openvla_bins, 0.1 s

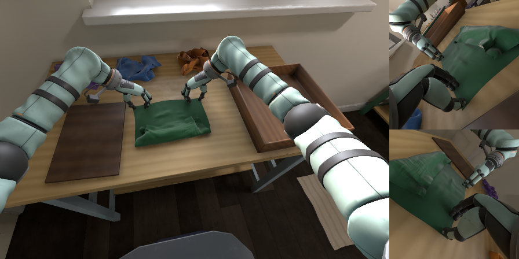R -1 -113 640, -6 55 84, -99 9 -13, 26, tips 13 20 104, 17 59 106, 3 59 105. L -193 -82 610, -2 53 84, -98 17 -13, 26, tips 13 -20 104, 18 -59 106, 4 -59 106. Base. Camera 489, 5 -54 -84

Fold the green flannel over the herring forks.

127 128 128 128 128 128 53 128 132 127 128 126 127 128 127 128 129 128 128 128 128 128 49 128 124 127 128 130 128 128 129 128 128 128 128
